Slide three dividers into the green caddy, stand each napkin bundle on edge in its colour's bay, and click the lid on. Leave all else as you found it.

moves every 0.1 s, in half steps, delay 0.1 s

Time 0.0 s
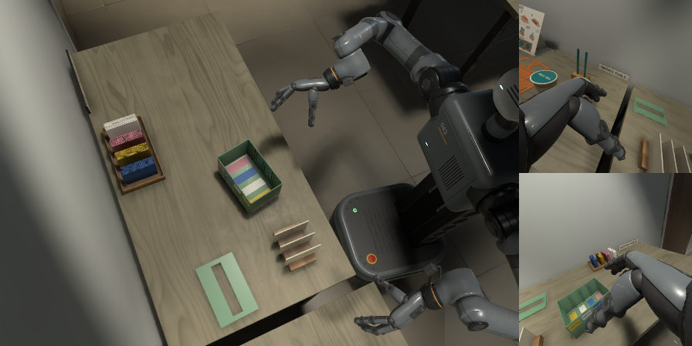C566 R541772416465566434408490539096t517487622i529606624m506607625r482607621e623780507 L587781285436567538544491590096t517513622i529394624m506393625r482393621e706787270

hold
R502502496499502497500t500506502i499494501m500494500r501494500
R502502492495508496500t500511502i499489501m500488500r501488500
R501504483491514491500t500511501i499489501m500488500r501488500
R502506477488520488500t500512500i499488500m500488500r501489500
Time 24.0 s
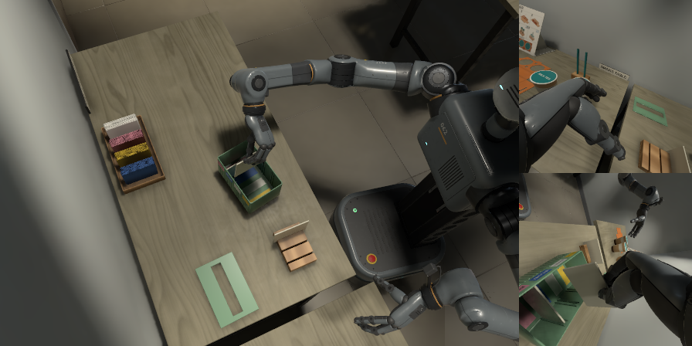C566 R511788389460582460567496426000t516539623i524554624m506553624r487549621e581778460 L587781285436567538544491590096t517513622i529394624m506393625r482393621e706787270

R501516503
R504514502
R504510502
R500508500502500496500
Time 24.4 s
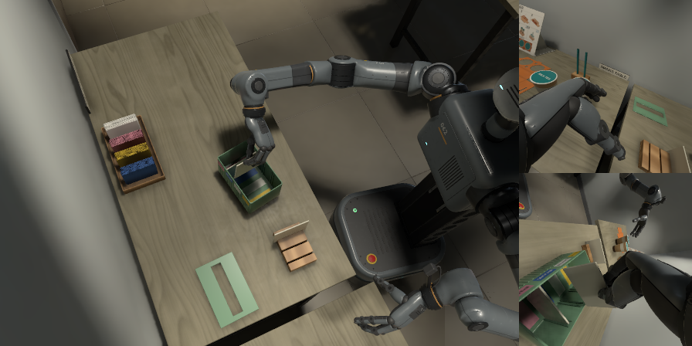C566 R511791389460582460567497426000t517539623i524554624m506553624r487549621e582779460 L587781285436567538544491590096t517513622i529394624m506393625r482393621e706787270

R496510498504500491500
R495514496506500492500
R494520495506500492500
R495528497
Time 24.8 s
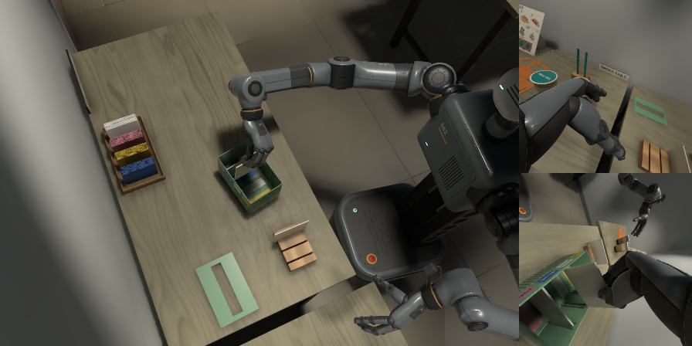C566 R510793389464585462567495426000t517539623i524554624m506553624r487549621e581779458 L586781285436567538543491590096t517513622i529394624m506393625r482393621e706787270

R496538498502500496500
R498550499
R500558500e508532497
R500560500
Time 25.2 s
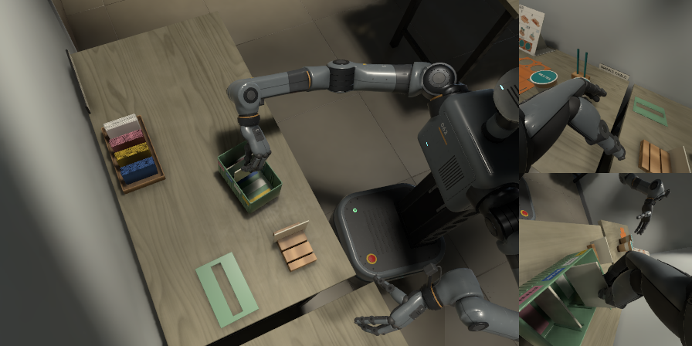C566 R509800388466587463567495426000t517539623i524554624m506553624r487548620e581780456 L587781285436567538544491590096t517513622i529394624m506393625r482393621e706787270

R500558500
R500552500
R500544500
R500532500
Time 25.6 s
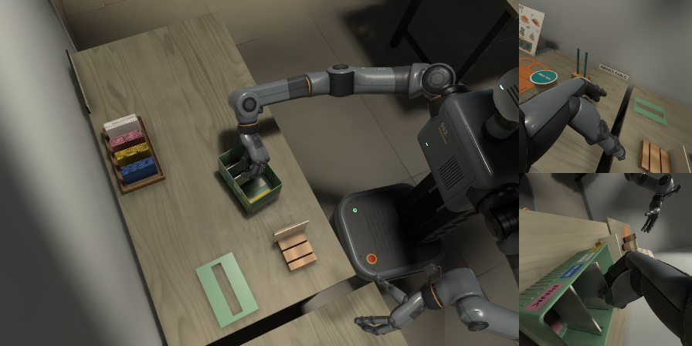C566 R509812388466587463567495426000t517539623i524554624m506553624r487548620e582785456 L587781285436567538544491590096t517513622i529394624m506393625r482393621e706787270

R500522500
R500514500
hold
hold
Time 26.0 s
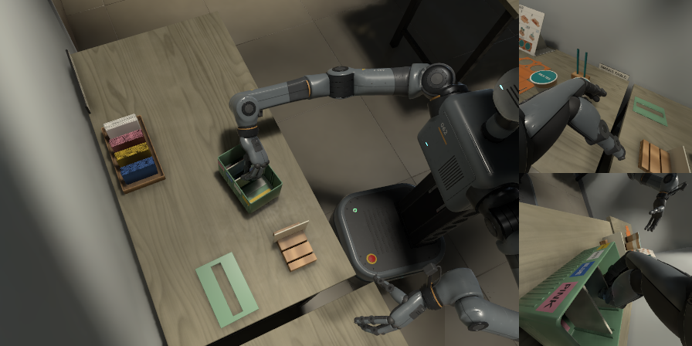C566 R509816388466587463567495426000t517539623i524554624m506553624r487548620e583787456 L587780285436567538544491590096t517513622i529394624m506393625r482393621e706787270

hold
R500508500
R500512500
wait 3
R500506500t502514495i499490496m500496499r500498499
R500502500t499500500i500499500m500499500r500499500
Rt500499500i500501500m500501500r500501500
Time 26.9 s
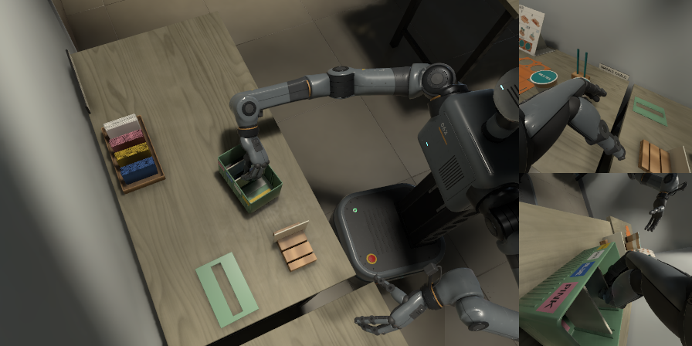C566 R510816388466587463567495426000t517539623i524554624m506553624r487549620e583787456 L587780285436567538544491590096t517513622i529394624m506393625r482393621e706787270

R498498499t500499500i500502500m500502500r500502500
R498484499t500499499i500502499m500503499r500503500
R500466500t500501500i500499500m500500499r500501500
R502440501t500496500i501505500m500506500r499506500
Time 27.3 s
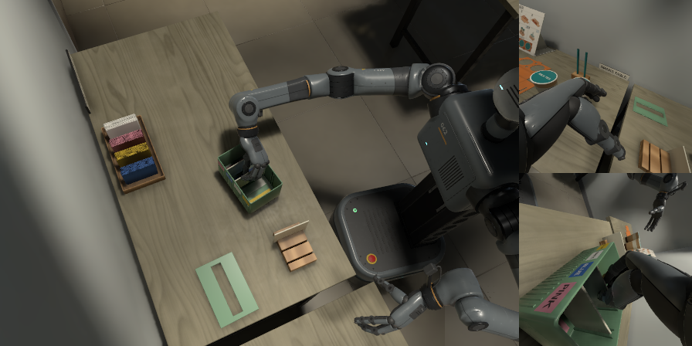C566 R509815388466587464567495426003t517536623i524556625m506555624r487550621e583786455 L587781285436567538543491590096t517513622i529394624m506393625r482393621e706787270

R504426495500502500500t500492500i501508500m500509500r499511500
R518430471502504501500t500493501m500509501
R536448444502508501500r499510500
R550470424501510503500
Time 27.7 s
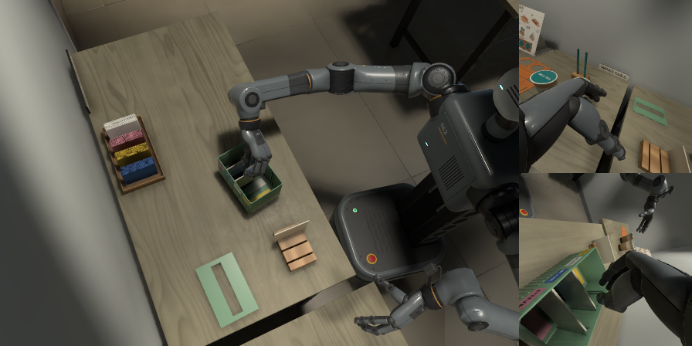C566 R511801386466587464566495425016t517530623i525563624m506563624r486560621e581782456 L587780285436567538544491590096t517513622i529394624m506393625r482393621e706787270

R556486416503510504500m500501500
R556494414504510502500e501514483
R556494414502512501500e500512478
R556494411501512503500e498508472
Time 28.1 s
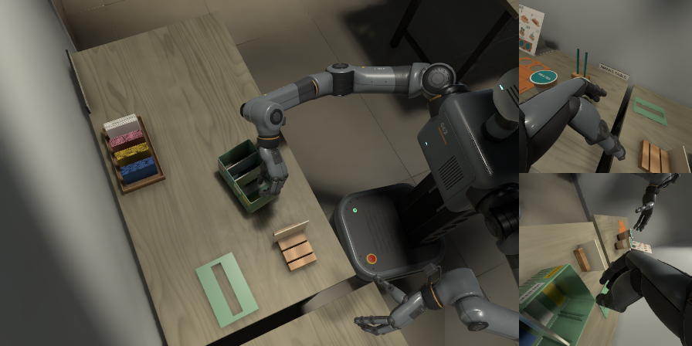C566 R522796368461587470560498420019t516529624i525564624m506565625r486565620e582783454 L587780285436567538544491590096t517513622i529394624m506393625r482393621e706787270

R555492413501510503500
R550494422501508503500
R545496433501508503500
R533496449500506500500
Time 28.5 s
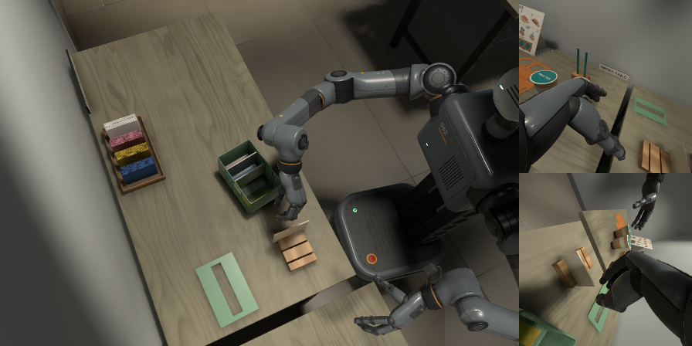C566 R533795350458587474553500415019t516529624i525564624m506565624r486565620e581784448 L587781285436567538544491590096t517513622i529394624m506393625r482393621e706787270

R523498466500504500500
R514498480
R510498487500502500500
R505500494
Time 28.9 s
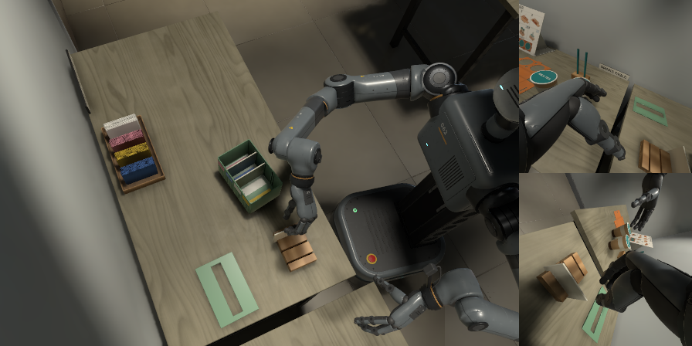C566 R539795342456587476550501413019t516529624i525564624m506565624r486565620e580783444 L587781285436567538544491590096t517513622i529394624m506393625r482393621e706787270

hold
R500500500
hold
R499502502
R503516504498500499500
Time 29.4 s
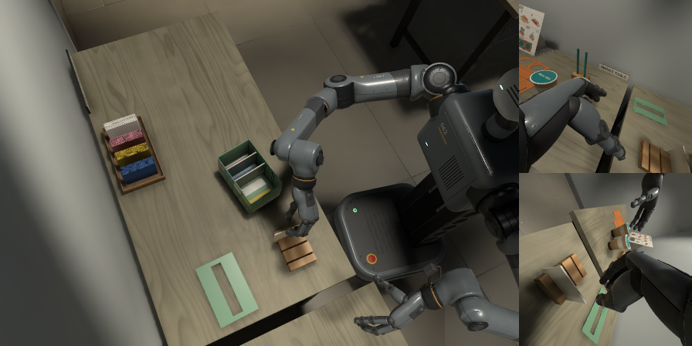C566 R539795341456587476549501413019t516529624i525564624m506565624r486565620e580782443 L587781285436567538544491590096t517513622i529394624m506393625r482393621e706787270

R506532507496500498500
R506548510496500500500
R506558510496500500500
R506558507496500498500
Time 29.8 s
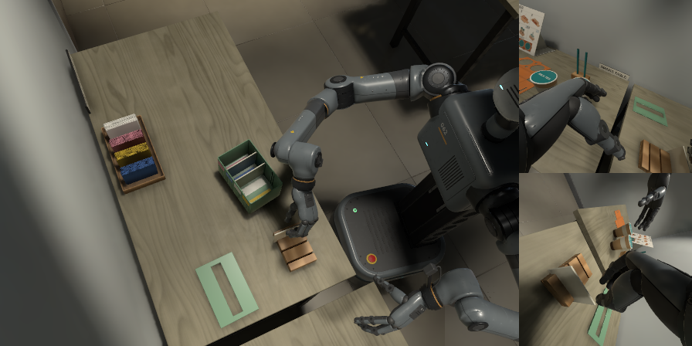C566 R541803342456586474549499413019t516529624i525564624m506565624r486565620e582787446 L587781285436567538544491590096t517513622i529394624m506393625r482393621e706787270

R505552504
R504542500
R503532499
R500518500
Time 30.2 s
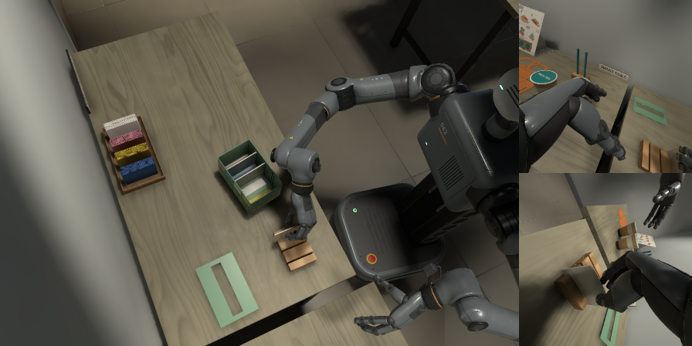C566 R541813343457586474549498413019t516529624i525564624m506565624r486565620e584793449 L587781285436567538544491590096t517513622i529394624m506393625r482393621e706787270

R500506500
hold
Rt500505499i500498500m500497500r500498500
Rt500507499i500496500m500495500r500496500
Rt500506500
